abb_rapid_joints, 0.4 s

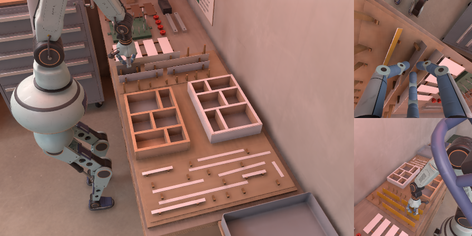R joints -4 8 138 26 28 -109, 296 78 89, -1 21 -98, -1 98 21, 18, tips 0 -17 147, 14 9 147, -14 8 146. Torso joints 274. Base. Camera 206 -1271 1079, 17 68 -72, 97 -25 0
MoveAbsJ [-4.5,8.1,138.0,25.7,27.9,-109.1], vmax, fine, tool0;
g_MoveTo 17.6;
Set_thumb [0.0,-17.1,146.9];
Set_index [14.2,8.8,146.6];
Set_middle [-14.4,8.3,146.3];
Set_torso [274.3];
Set_base [0.0,0.0,0.0];

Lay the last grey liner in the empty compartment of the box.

g_MoveTo 3.0;
Set_thumb [0.0,-7.0,147.0];
Set_index [7.0,4.1,146.8];
Set_middle [-8.3,5.2,146.5];
Set_base [-0.1,-0.1,0.0];
